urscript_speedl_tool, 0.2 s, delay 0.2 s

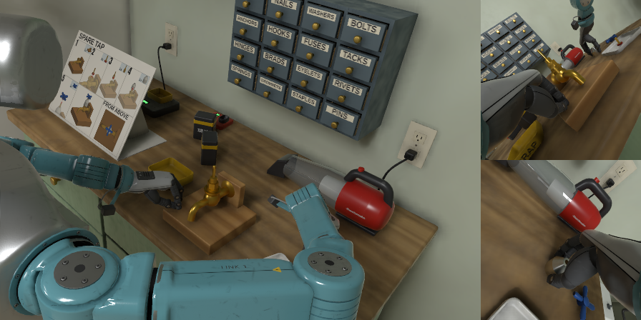R 259 692 698, 0 100 0, 78 0 62, 36, tips 15 19 124, 24 70 126, 6 71 126. L -93 663 779, 45 88 17, -82 48 -32, 0, tips 14 -47 122, 20 -53 126, 4 -49 125. Base. Camera 713, 6 55 84, 99 -11 0

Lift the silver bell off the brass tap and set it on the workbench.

speedl(in_tool([0.000, 0.000, 0.000, 0.00, 0.00, 0.00]), a=5) # right
rq_move(129) # right
set_thumb([0.000, 0.000, 0.000]) # right
set_index([0.000, 0.012, 0.000]) # right
set_middle([0.000, 0.012, 0.000]) # right
speedl(in_tool([0.000, 0.000, 0.000, 0.00, 0.00, 0.00]), a=5) # left
rq_move(255) # left
set_thumb([0.000, 0.000, 0.000]) # left
set_index([0.000, 0.000, 0.000]) # left
set_middle([0.000, 0.000, 0.000]) # left
set_base([0.000, 0.000, 0.00])
